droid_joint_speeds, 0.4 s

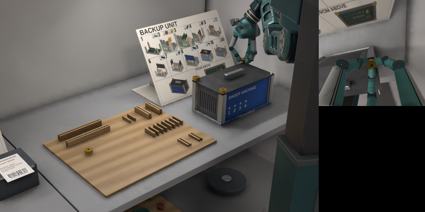R joints 15 65 47 42 -107 104, 659 -81 145, 0 0 -100, -25 -97 0, 20, tips 0 -19 151, 15 9 151, -16 9 151. Torso joints 587. Base. Camera -926 557 816, 87 -17 -46, -19 -98 -1

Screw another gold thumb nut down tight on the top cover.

[-0.08, -0.42, 0.94, -0.60, 0.52, 1.63, 0.97, 0.000, -0.004, 0.002, 0.003, 0.002, 0.004, -0.003, 0.001, 0.002, 0.000, 0.000, 0.000, 0.000]
